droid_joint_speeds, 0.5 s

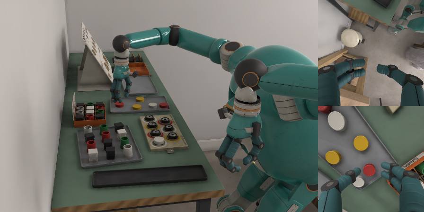R joints 96 82 -65 94 97 -90 -15, 531 -347 55, 1 1 -100, 64 77 1, 46, tips 0 -32 145, 12 31 146, -12 30 146. L joints 94 127 -56 124 -62 93 -133, 322 427 169, 0 0 -100, -93 -36 0, 22, tips 0 20 129, 12 -19 131, -12 -19 131. Torso joints 400. Base. Camera 665 1118 651, -18 -90 -40, -98 19 2

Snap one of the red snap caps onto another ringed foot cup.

[-0.06, -0.01, -0.01, -0.08, -0.03, 0.06, -0.09, 0.64, 0.000, 0.000, 0.000, 0.000, 0.000, 0.000, 0.000, 0.000, 0.000, 0.00, 0.00, 0.00, 0.00, 0.00, 0.00, 0.00, 0.82, 0.000, 0.000, 0.000, 0.000, 0.000, 0.000, 0.000, 0.000, 0.000, 0.000, 0.000, 0.000, 0.000]
